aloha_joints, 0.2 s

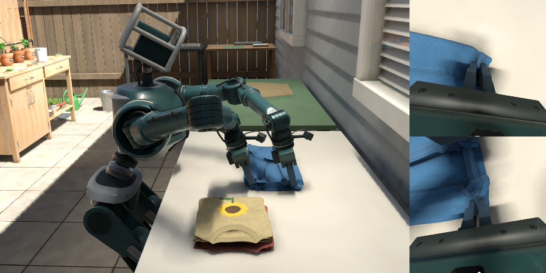R joints 118 43 -119 134 -103 69 -88, 386 -149 829, 35 0 -94, 0 -100 0, 7. L joints 101 -18 -108 53 -82 74 70, 522 -150 827, 26 -1 -97, 0 -100 1, 8. Torso joints 247. Base. Camera 355 -1453 1387, -9 95 -30, 100 8 -3
[1.767, -0.309, -1.881, 0.921, -1.440, 1.297, 1.222, 0.07, 2.061, 0.747, -2.082, 2.335, -1.794, 1.205, -1.542, 0.06, 0.247, 0.000, 0.000, 0.000]

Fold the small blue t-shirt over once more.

[1.794, -0.276, -1.862, 0.951, -1.420, 1.322, 1.210, 0.07, 2.086, 0.722, -2.043, 2.324, -1.735, 1.225, -1.544, 0.07, 0.247, 0.000, 0.000, 0.000]
